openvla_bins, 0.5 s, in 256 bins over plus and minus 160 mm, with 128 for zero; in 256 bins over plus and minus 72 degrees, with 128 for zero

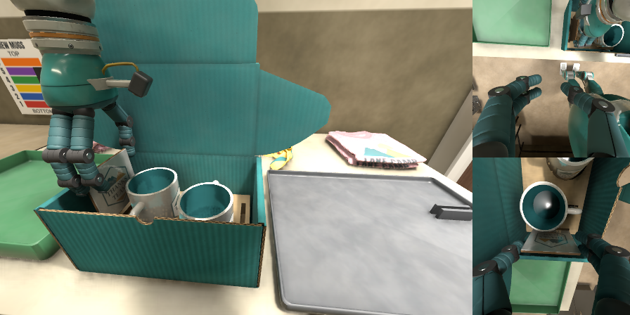R -189 11 275, -2 88 48, 3 48 -88, 83, tips 0 -52 145, 12 45 147, -12 51 146. L -291 -116 71, 0 87 48, 100 4 -8, 29, tips 0 24 145, 12 -23 146, -12 -23 146. Base. Head 6 29. Camera 280, 0 -88 -48

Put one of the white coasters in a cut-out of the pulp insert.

128 134 131 127 127 129 137 128 128 128 128 128 128 128 128 128 128 128 128 128 128 128 60 128 128 128 128 128 128 128 128 128 128 128 128 128 128
